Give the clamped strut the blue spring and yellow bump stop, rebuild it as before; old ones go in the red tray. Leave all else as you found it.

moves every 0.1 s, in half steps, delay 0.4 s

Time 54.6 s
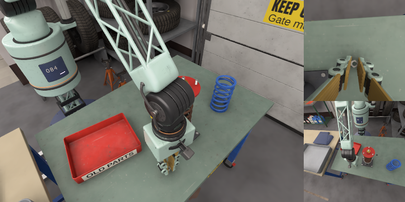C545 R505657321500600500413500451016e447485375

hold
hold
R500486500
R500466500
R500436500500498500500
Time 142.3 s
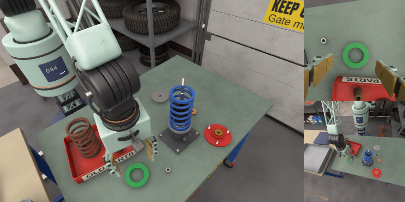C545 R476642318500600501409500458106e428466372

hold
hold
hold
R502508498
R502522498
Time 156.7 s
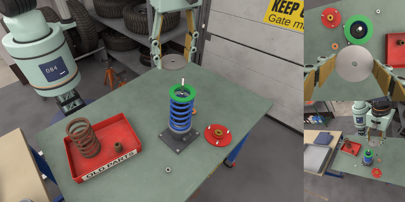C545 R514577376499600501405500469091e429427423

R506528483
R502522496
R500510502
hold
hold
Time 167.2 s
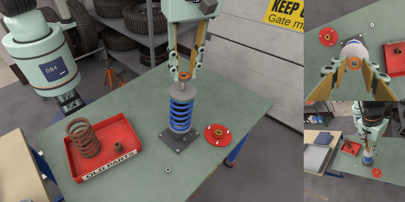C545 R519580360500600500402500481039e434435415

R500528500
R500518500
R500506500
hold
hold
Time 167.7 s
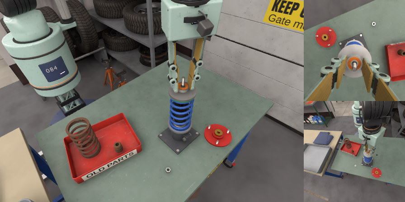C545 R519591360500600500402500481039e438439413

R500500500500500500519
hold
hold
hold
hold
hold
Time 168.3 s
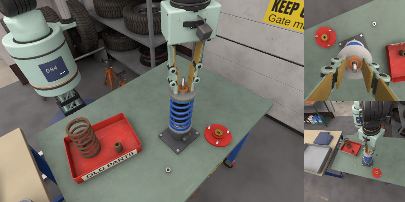C545 R519592360500600500402500481040e438439412

R500498500
R500488500
R500472498500502500500
R501448492500506500500
R504436482500508500504
R507450457500510500500
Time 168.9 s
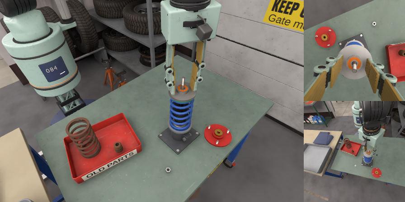C545 R519591360500600500402500481058e437439413

R516474433502512500500
R526502429502514500500
R541518444500514500500
R565528475498514500500
R584532504498514500500
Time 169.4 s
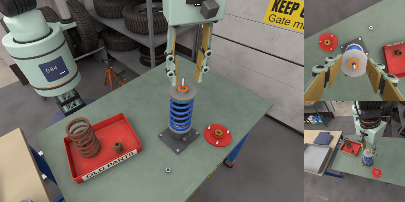C545 R521578351500600500401500489062e435438410

R591534529498514500500
R590538540496512500500
R580554541496512498500
R568570538498514496500
R551586528498516496500
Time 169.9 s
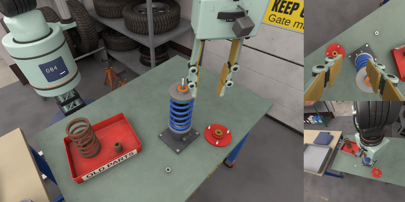C545 R539584347499600501400499503062e448454405

R540596523498514496500
R528602517500514496500
R523604513500514498500
R517604508498512498500
R511606507498512496500
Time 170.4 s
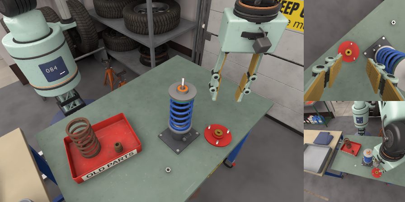C545 R555603356499600500401499516062e462471408

R506604505500512496500
R504598502500512498500
R502584500498510498500
R500562500498506496500
R500540500498504498500
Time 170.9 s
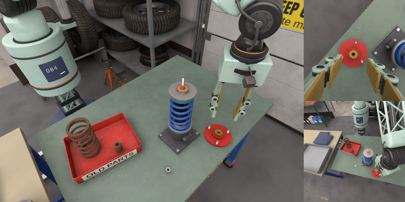C545 R559631358499600500404499528062e470488406

R500526500
R500510502500500498500
hold
hold
hold
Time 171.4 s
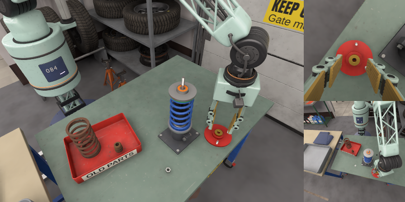C545 R560647358499600500406499533062e473497405

R500510500
R500522500
R502536500500498500500
R500540500
R500534500
R500520500
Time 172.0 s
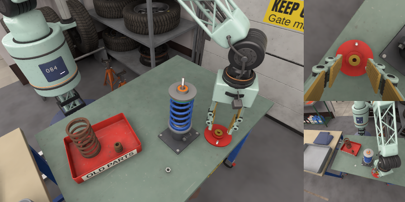C545 R560648358500600500406500533062e474498404

R500508500
hold
hold
R500500500500500500476
hold
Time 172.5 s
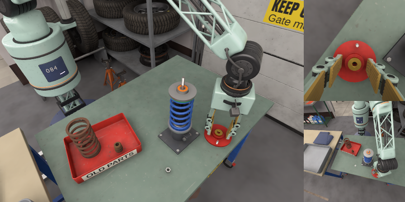C545 R560656358500600500405500532062e475503404

hold
hold
hold
hold
hold
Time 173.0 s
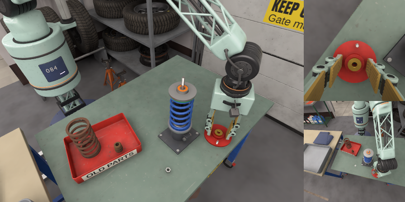C545 R560657358500600500405500532051e475503404

hold
R500492500
R500480500
R500456500
R500436500
R500410500
R498398500
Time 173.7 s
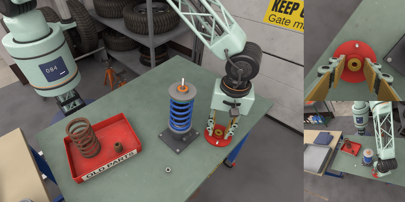C545 R560656358500600500405500532047e475502404

R494390501
R494392501
R490388501
R488388499
R484390500
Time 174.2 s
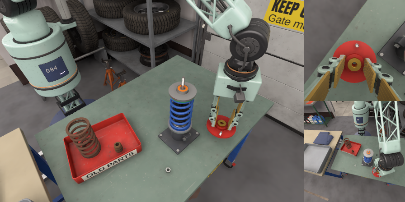C545 R559635358501600500405501532047e470486406

R480392500
R474392501500502502500
R468394500
R458398501
R445404502
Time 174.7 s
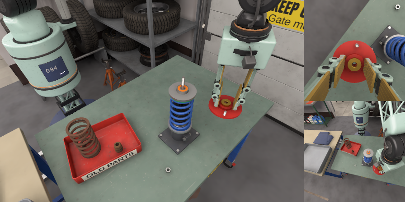C545 R556606359501600500405501532047e461468410

R431416504
R419430505
R413446502
R415462502
R425482504
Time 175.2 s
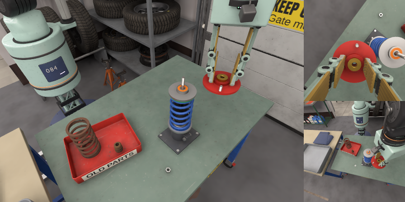C545 R544579359501600499406502533047e447447414

R439500503
R460520499
R478530500
R492528501
R498518502
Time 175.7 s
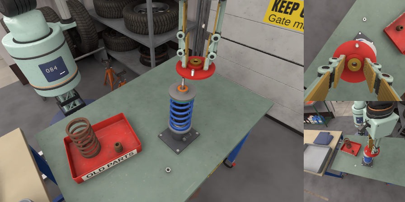C545 R523568360502600499406502533047e432431417

R500506502
hold
hold
R500504498
R500512498
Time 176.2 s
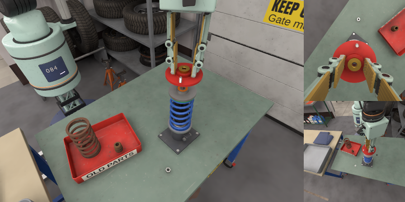C545 R519575360500600500406500533047e432433416

R500520500
R500522500
R500524500
R500526500
R500528500
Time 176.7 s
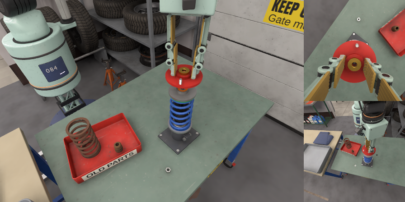C545 R519577360500600500406500533047e433434415

R500530500
R498524500
R500516500
hold
R500500500
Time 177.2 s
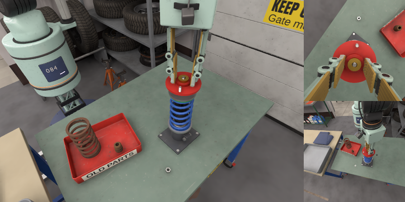C545 R519585360500600500406500533047e436437414

hold
hold
R500502500502500500515
hold
R500502500500500500500
hold
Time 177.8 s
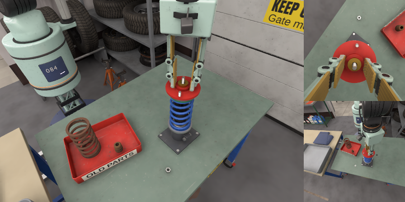C545 R519588360500600500406500533047e436437413

R500492500
R500478500
R498452498
R497426494500502500500
R489418475500504500500
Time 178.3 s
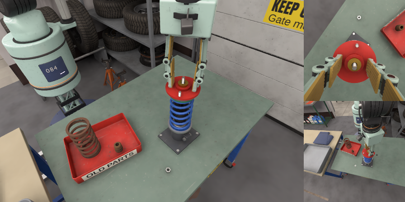C545 R519588360500600500406500533063e436437413

R482436448500506500500
R473474422502508502468
R466504406502506502500
R464536405500506500500
R468562414500506500500
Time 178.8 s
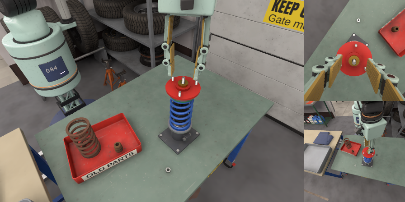C545 R517572356501600499406501535062e430432414

R476582431498506500500
R480596445498506500500
R484604462496506500500
R487608468496506500500
R493610477
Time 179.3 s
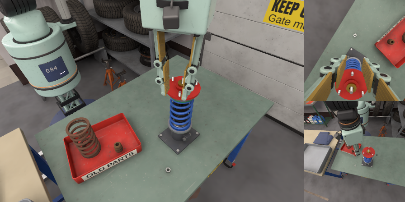C545 R509578333500600501409500541030e429441398

R494612481496504500500
R495610487496506500500
R495612489498506498500
R497610494498506498500
R496608496
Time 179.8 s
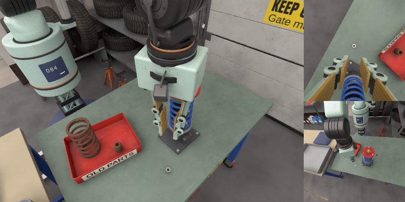C545 R506607323500600501411499545031e435456387

R498600498496504500500
R498584498498504500500
R500560500498504498500
R500538500
R500518500
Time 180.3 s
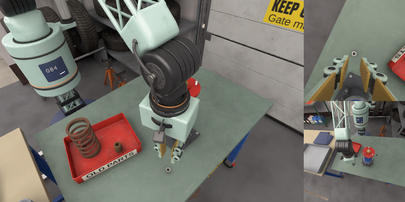C545 R505637321499600501413499549031e443474379

hold
hold
hold
hold
R502512502
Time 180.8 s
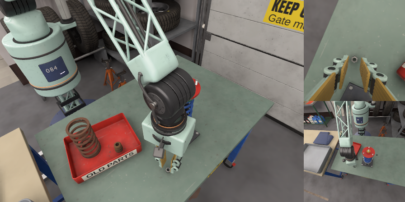C545 R505649321500600500414500551031e445479377

R502522502
R500536502
R500540500
R500534500
R500522500
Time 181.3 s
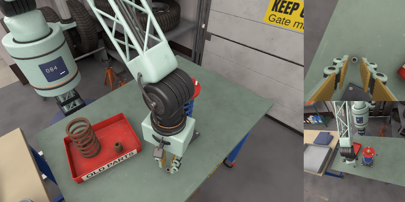C545 R505650321500600500414500551031e445481377

hold
hold
R500500500
R500500500500500500478
hold
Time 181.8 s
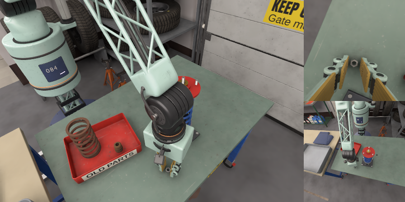C545 R505658321500600500414500551031e447486375

hold
hold
hold
hold
hold
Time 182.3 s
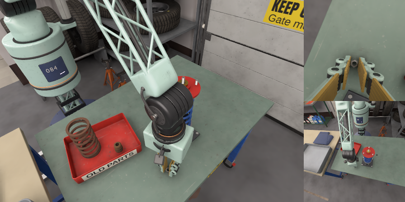C545 R505658321500600500414500551016e447486375

hold
R500486500
R500468500
R500438500500490500500
R500416502500476500500
R500396504502470502500
R502390504502468502500
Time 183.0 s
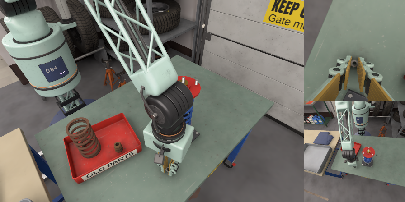C545 R505655321500600500414500551016e446483376

R503392506502466502500
R503392508502466502500
R505392511502466502500
R504392515502466502500
R506392519502464502500
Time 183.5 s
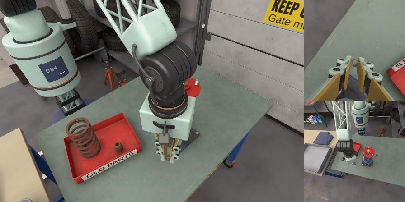C545 R505628322501600499403501526016e440465383

R509394523502464502500
R513398530502464502500
R516400538502462502500
R520406551502462502500
R523418563502464502500
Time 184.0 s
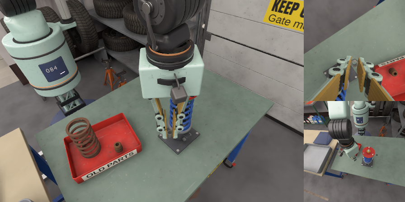C545 R506599327501600499400501492016e433448393

R527434578502464502500
R531448584502464502500
R533466582504464500500
R530484576504466500500
R520512555504468500500
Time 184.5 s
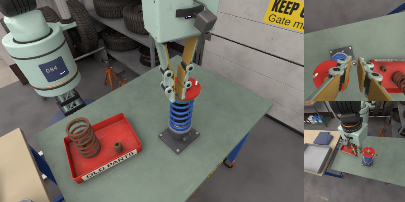C545 R512575342500600499409500458016e429435407

R512532536502472500500
R506536515502484498500
R504524504502494498500
R500512500
hold
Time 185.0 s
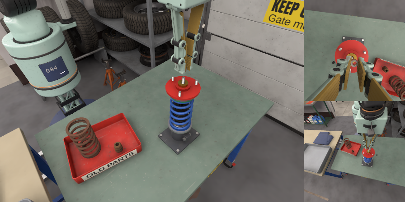C545 R518573359500600499427499432016e432432416

hold
hold
R500506500
R500514500
R500520500
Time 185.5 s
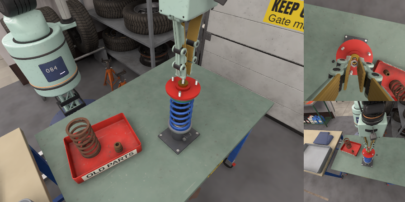C545 R519576360500600500428500430016e433433416

R500522500
R500520500
R500516500
hold
hold
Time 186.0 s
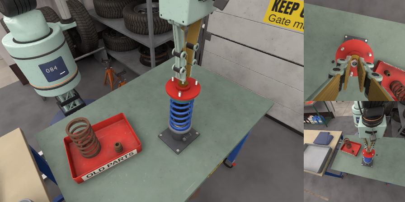C545 R519580360500600500428500430016e434435415

R500502500500534500500
R500502500500568500500
R500502500500580500500
R500502498500582500500
R500502498500582500500
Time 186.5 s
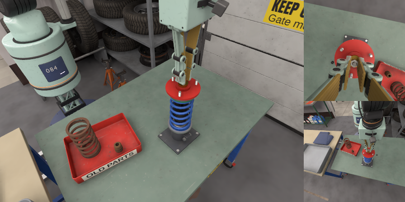C545 R519582360500600500422500438016e434435415

R500502498500582500500
R500502500500582500500
R500502500500582500500
R500502500500582500500
R500502498500580500500
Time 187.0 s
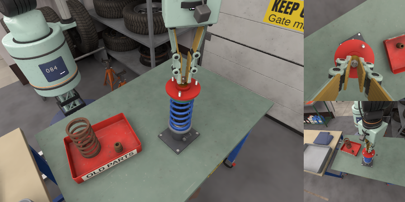C545 R519582360500600500400500510016e435435415

R498502500500580500500
R498502500500582500500
R498502500500582500500
R498502500500582500500
R498502500500582500500
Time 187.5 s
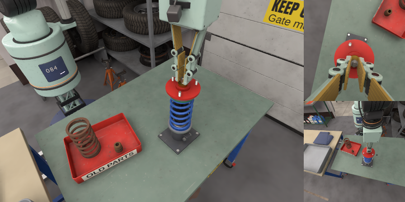C545 R519582360500600500435500576016e435435415

R498502500500580500500
R498502500500580500500
R498502500500582500500
R498502500500582500500
R498502500500582500500
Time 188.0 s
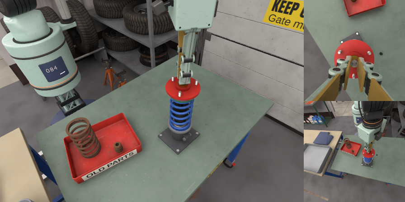C545 R519582360500600500508500600016e434435415

R498502500500582500500
R498502500500580500500
R500502502500580500500
R500502502500582500500
R500502502502580500500
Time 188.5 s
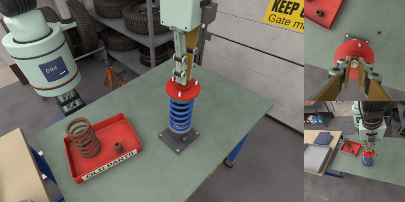C545 R519582360500600500575500566016e435435415

R498502500502580500500
R500502500500582500500
R500502502500582500500
R500502502500580500500
R500502500500580500500
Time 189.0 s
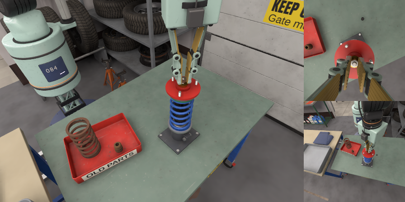C545 R519582360500600500600500495016e435435414

R500502500500582500500
R500502500500580498500
R500502500500580498500
R500502500500582500500
R502502500500580500500
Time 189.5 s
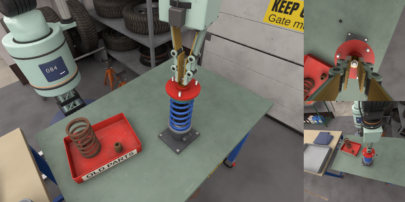C545 R519582360500600500567500426016e435435415

R502502500500580500500
R500502500500580500500
R500502500500570500511
R500502500500540498500
hold
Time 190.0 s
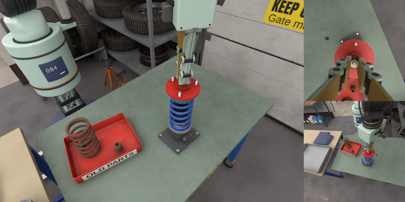C545 R519583360500600500497500400016e435435415

R500498500500500500500
hold
hold
hold
R500500500500466500500
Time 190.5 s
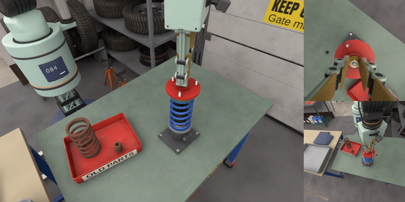C545 R519583360500600500464500407027e435435414

R500500500500432500500
R500500500500418500500
R500500500500418500500
R500500500500420500500
R500500500500420500500
R500500500500418500500
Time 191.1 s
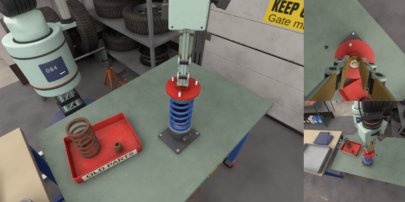C545 R519583360500600500497500400027e435435414

R500500500500418500500
R500500500500420500500
R500500500500420500500
R500500500500420500500
R500500500500420500500
